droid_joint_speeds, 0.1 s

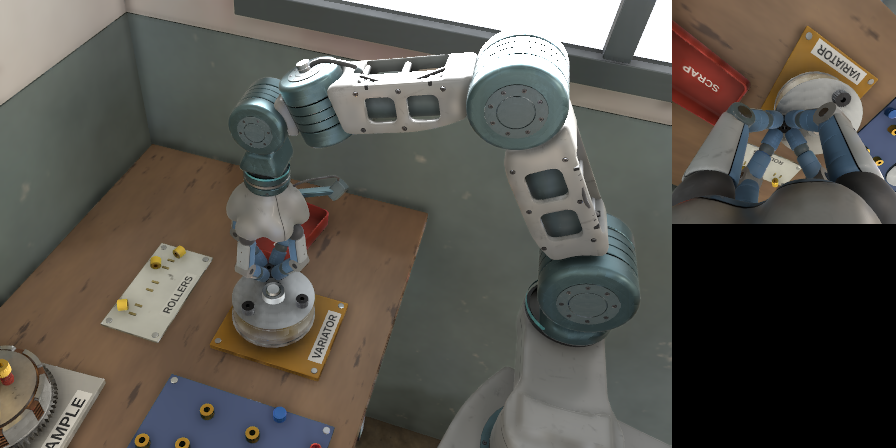R joints 74 -90 24 93 0 63 -73, 503 -49 85, 0 0 -100, 2 100 0, 11, tips 0 -15 156, 15 0 156, 0 16 156, -15 0 156. Torso joints 485. Camera 129 449 764, 34 -64 -69, -86 -52 5

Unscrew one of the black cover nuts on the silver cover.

[-0.13, 0.07, -0.03, 0.04, 0.13, 0.04, -2.03, 1.00, 0.000, 0.000, 0.000, 0.000, 0.000, 0.000, 0.000, 0.000, 0.000, 0.000, 0.000, 0.000, 0.000]
